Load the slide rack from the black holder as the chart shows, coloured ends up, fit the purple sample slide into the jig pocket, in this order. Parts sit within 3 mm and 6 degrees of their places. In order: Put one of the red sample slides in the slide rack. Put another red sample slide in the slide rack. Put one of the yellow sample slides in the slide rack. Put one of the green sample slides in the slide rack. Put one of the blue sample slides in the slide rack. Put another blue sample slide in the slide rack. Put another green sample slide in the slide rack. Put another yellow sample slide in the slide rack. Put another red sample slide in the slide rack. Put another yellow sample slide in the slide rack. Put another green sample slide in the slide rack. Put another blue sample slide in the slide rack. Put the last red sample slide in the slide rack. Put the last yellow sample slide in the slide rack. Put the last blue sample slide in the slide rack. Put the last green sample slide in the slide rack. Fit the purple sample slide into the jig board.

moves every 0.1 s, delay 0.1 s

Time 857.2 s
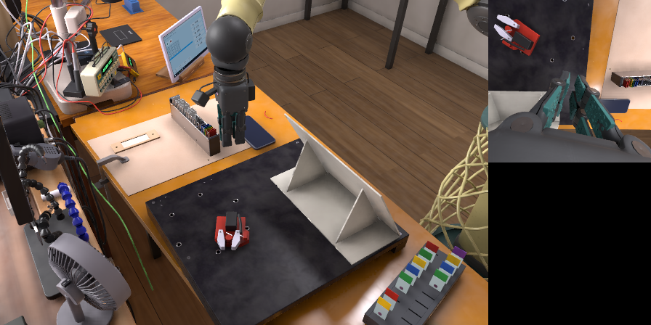C543 R491660441500600501475499597012e539551541

R522496455499513500500e496485461
R521497454499514500500
R522499454499514500500e497487457
R523499454499513500500
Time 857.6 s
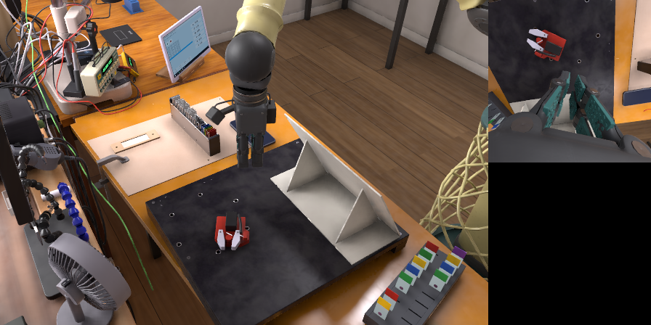C543 R500658421500600500495500600012e537543522

R524500456500513500500e500489456
R524501456499514500500
R525502456499514500500e504491456
R526502456499513500500
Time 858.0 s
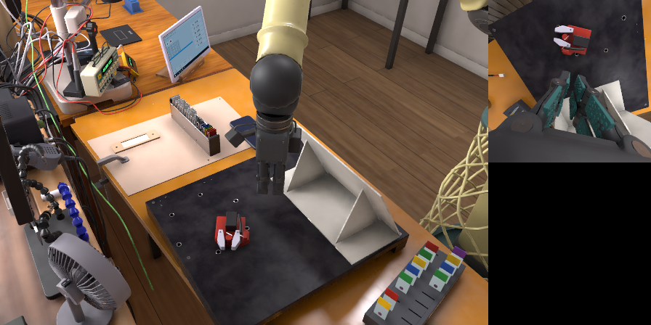C543 R511659402499600500516500599012e537538502

R526502456500513500500e507492454
R526502455500513500500
R526502455499513499500e509496455
R526502456499513500500
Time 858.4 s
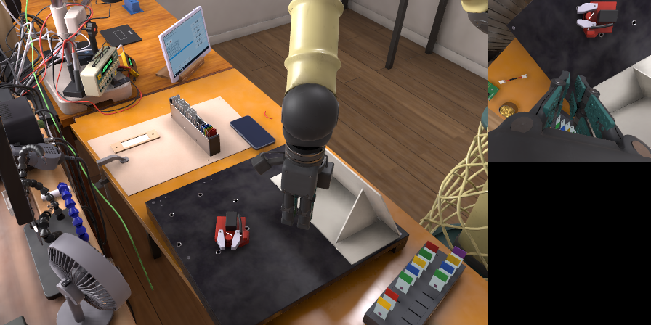C543 R522660382500600501535499594012e540534481

R526501458499512500500e512497458
R530500459499511500500
R534502466499511500500e516495464
R538505474500510500500
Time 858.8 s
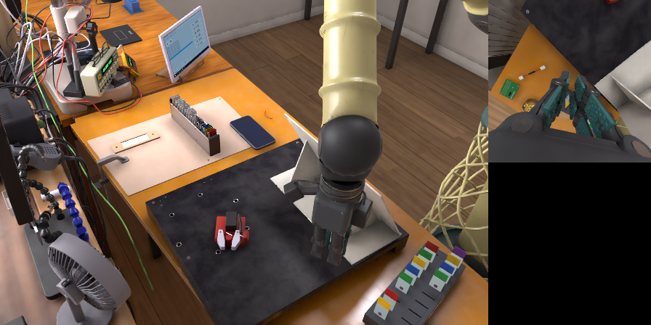C543 R534661364500600500551500586012e546532462

R540506486500509500500e517491476
R540505497499508500500
R542504509499508500500
R543505517500507500500e520481496
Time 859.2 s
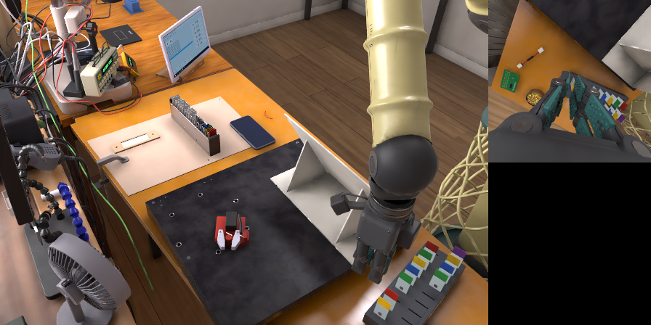C543 R551663359500600500563500578012e554528451

R542508521500507500500
R538513522500506499500
R531517518500504499500e513493490
R523521512
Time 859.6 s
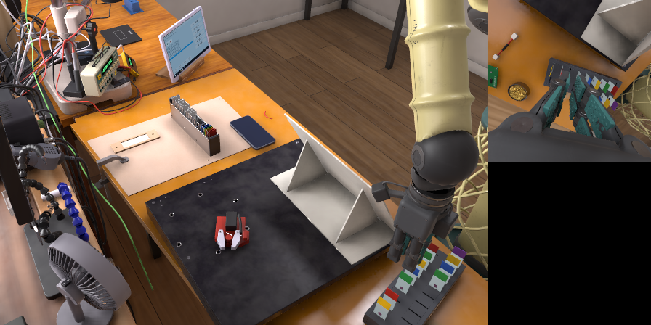C543 R569668368499600500570500571012e564520447

R513526507500501499500
R506528504e501511481
R502524501
R500520501e499511486
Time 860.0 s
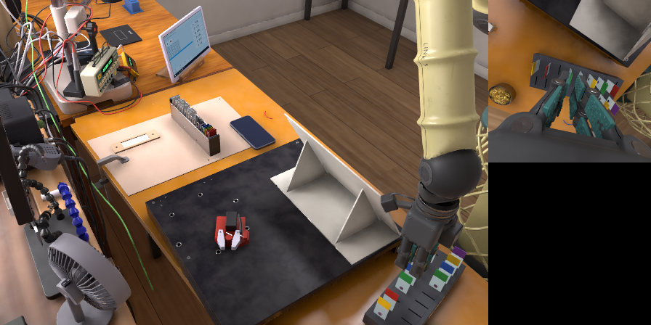C543 R574679371500600500571500570012e567522440

R500515500
R501512499e500507491
R500510499
R498509499
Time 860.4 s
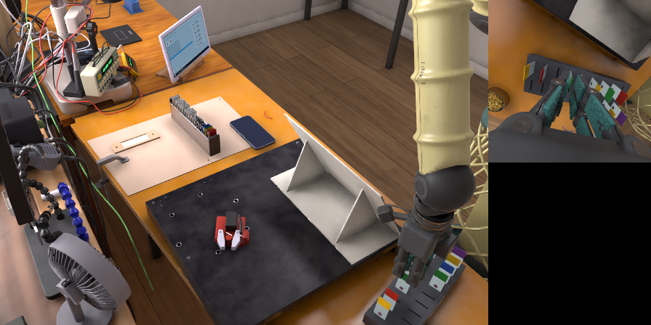C543 R574685371500600500571500570012e566526434

hold
R500501500
hold
hold
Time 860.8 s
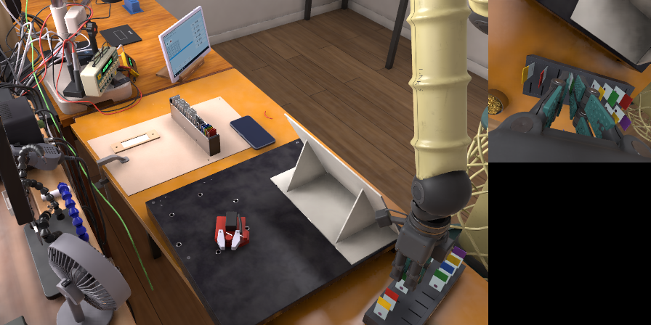C543 R574687370500600500571500570012e566527433

R500500500500500501488
hold
hold
hold
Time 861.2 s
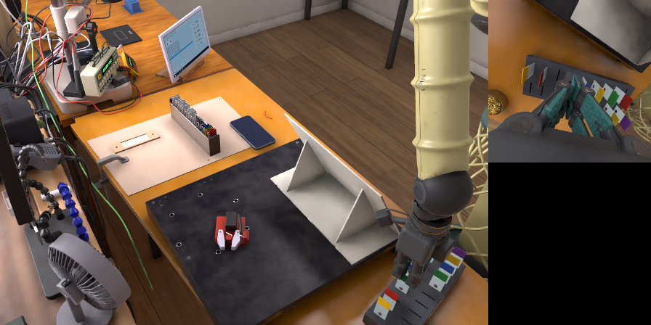C543 R574687370499600500571501570000e567527432

hold
hold
R501495500
R500491500e495497509
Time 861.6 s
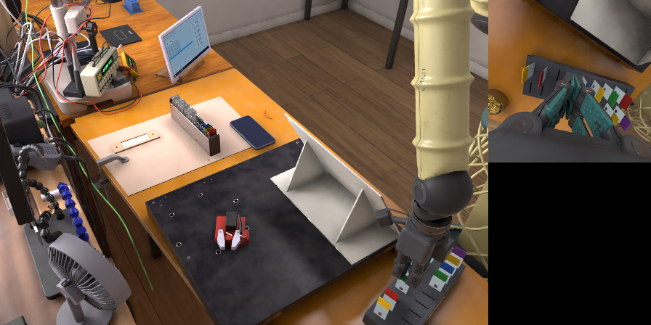C543 R574687370500600500571501570000e567527432

R500488500
R499487501
R500484500
R501481500
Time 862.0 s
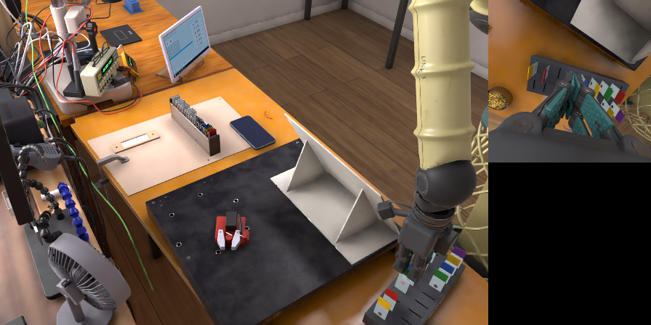C543 R573682371499600500571501570000e566524436

R501476500
R501471499e499488522
R500465499
R498462499501500499500
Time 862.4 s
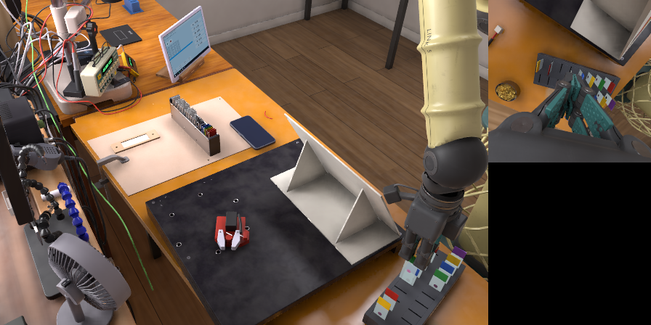C543 R574670370499600499571501570000e567519443

R492466496501499499500e495492525
R484473491500497500500
R473481485500495500500e485507512
R466487480500494500500
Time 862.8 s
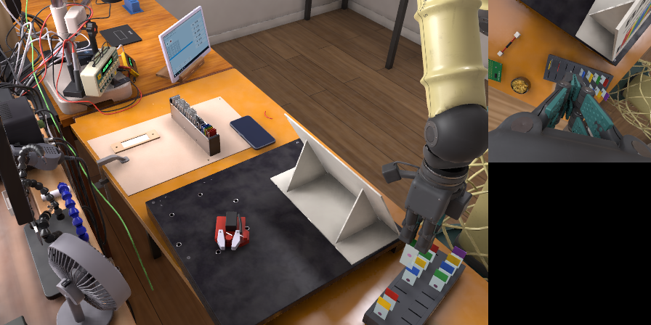C543 R569657368500600500569500573000e566515454

R459494478500493500500e478520501
R454498480500492500500
R452499489500491500500e477522506
R453499500500491501500
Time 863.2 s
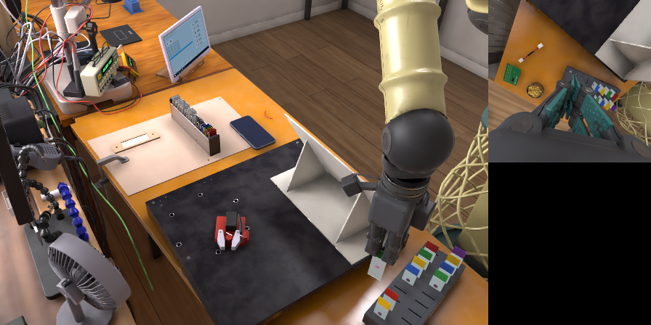C543 R550654359501600500560499580000e556523455

R455498513499490501500e479514523
R458499523499489501500
R463499533500488501500e481509537
R468500540500487501500
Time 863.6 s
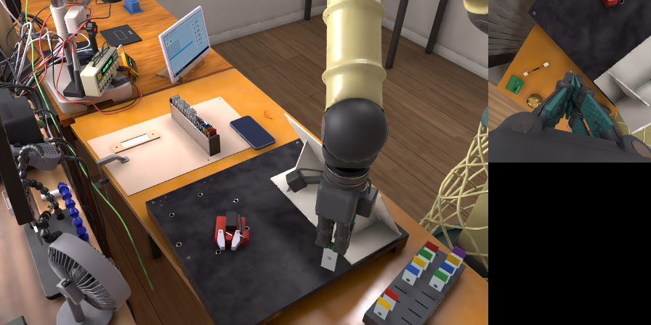C543 R531654366500600500547500588000e547530464

R474499543500487500500e486506545
R477498545501486500500
R477499547501486500500e491507547
R475499546501486500500
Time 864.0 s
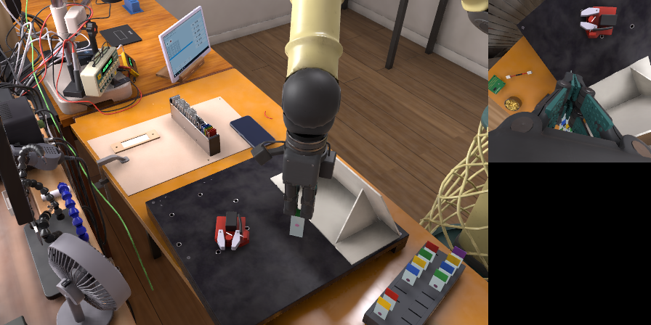C543 R519653386500600500527500596000e541533484

R476499545500486500500e493511547
R477499544501486500500
R477501545501485501500e495513546
R477500545501485501500
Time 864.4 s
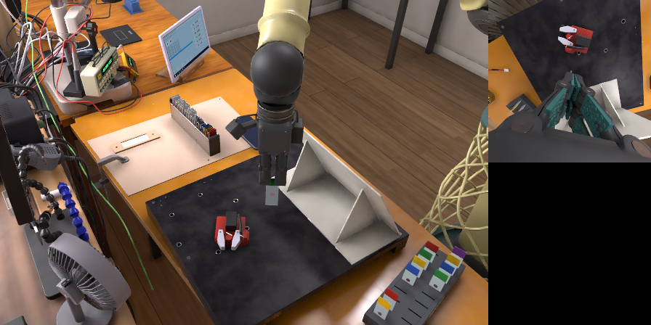C543 R509653405500600500506500600000e538537505

R476500547500486500500e499515547
R476499548500486500500
R477499547501486500500e503517545
R478499546501487500500
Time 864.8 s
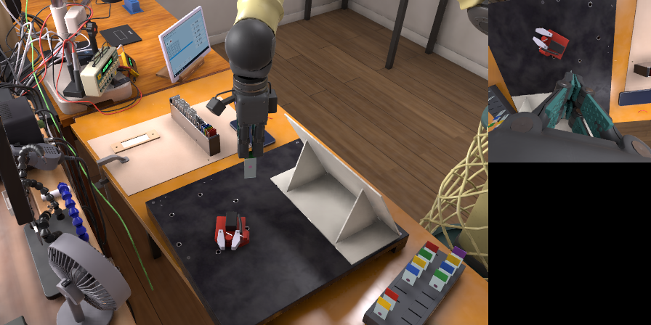C543 R498653426500600499484501599000e537544526

R478499546501487501500e506518542
R479499547501487501500
R480499548501488500500e509520541
R480499548501489500500
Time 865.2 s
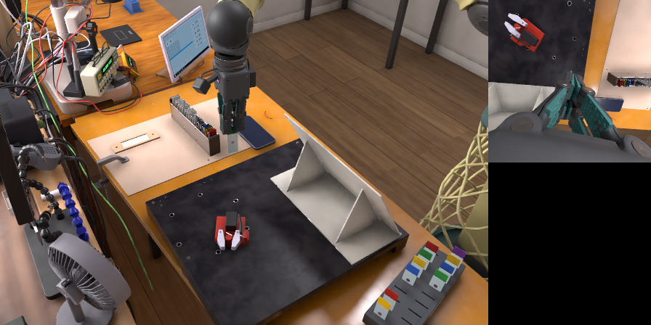C543 R490653444500600499467501594000e540552545

R480500549501490500500e511522538
R480499548501491500500
R479498547501491501500e512523533
R479498547501492501500
